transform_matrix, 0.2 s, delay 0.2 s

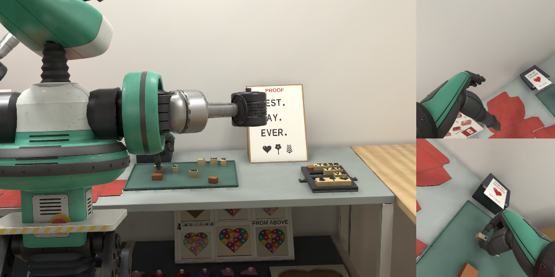R 536 -174 32, -1 0 -100, 100 1 -1, 5, tips 15 32 124, 16 58 126, 6 45 63, -10 42 56, -22 42 51. L 587 51 401, 0 0 -100, -100 0 0, 96, tips 15 12 123, 21 -106 124, 4 -106 125, -13 -107 122, -28 -104 102. Base. Camera -1196 -367 551, 97 2 -25, 1 -100 -4
right matrix: -0.007 1.000 -0.012 0.536 1.000 0.007 -0.002 -0.174 -0.002 -0.012 -1.000 0.032; gripper: 0.005; thumb: 0.015 0.032 0.124; index: 0.016 0.058 0.126; middle: 0.006 0.045 0.063; ring: -0.010 0.042 0.056; little: -0.022 0.042 0.051
left matrix: 0.000 -1.000 0.002 0.587 -1.000 0.000 -0.004 0.051 0.004 -0.002 -1.000 0.401; gripper: 0.096; thumb: 0.015 0.012 0.123; index: 0.021 -0.106 0.124; middle: 0.004 -0.106 0.125; ring: -0.013 -0.107 0.122; little: -0.028 -0.104 0.102
base: 0.000 0.000 0.000

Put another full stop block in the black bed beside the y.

right matrix: -0.075 0.997 -0.011 0.536 0.997 0.075 -0.003 -0.174 -0.002 -0.011 -1.000 0.062; gripper: 0.024; thumb: 0.015 0.020 0.124; index: 0.015 0.073 0.126; middle: 0.007 0.044 0.069; ring: -0.010 0.040 0.062; little: -0.022 0.040 0.055
